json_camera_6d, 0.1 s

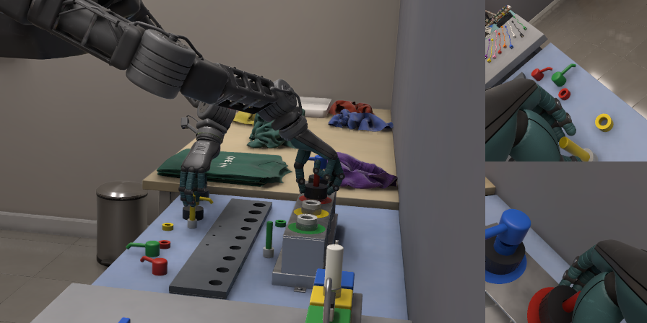R 163 58 1636, -4 97 23, 100 2 7, 42, tips 14 18 124, 24 75 125, 5 75 125, -10 43 56. L -117 88 1728, -3 97 23, 31 -21 93, 25, tips 15 -27 124, 24 -67 126, 6 -67 125, -10 -40 66. Base. Camera 559, 4 -97 -23
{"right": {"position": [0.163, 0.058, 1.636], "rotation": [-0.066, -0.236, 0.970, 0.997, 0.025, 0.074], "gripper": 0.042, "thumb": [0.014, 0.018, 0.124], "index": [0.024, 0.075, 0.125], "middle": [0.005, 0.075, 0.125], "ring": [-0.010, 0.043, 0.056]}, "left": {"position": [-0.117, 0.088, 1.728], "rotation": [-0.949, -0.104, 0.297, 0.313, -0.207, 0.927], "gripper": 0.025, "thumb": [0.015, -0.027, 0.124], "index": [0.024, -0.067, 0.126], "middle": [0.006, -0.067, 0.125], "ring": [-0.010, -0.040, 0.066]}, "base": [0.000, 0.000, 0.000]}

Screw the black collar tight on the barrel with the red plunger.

{"right": {"position": [0.164, 0.059, 1.637], "rotation": [0.370, -0.203, 0.907, 0.928, 0.123, -0.351], "gripper": 0.027, "thumb": [0.018, 0.062, 0.106], "index": [0.021, 0.051, 0.118], "middle": [0.005, 0.052, 0.116], "ring": [-0.010, 0.043, 0.056]}, "left": {"position": [-0.116, 0.087, 1.729], "rotation": [-0.949, -0.104, 0.297, 0.313, -0.207, 0.927], "gripper": 0.025, "thumb": [0.015, -0.027, 0.125], "index": [0.024, -0.067, 0.126], "middle": [0.006, -0.067, 0.126], "ring": [-0.010, -0.040, 0.066]}, "base": [0.000, 0.000, 0.000]}
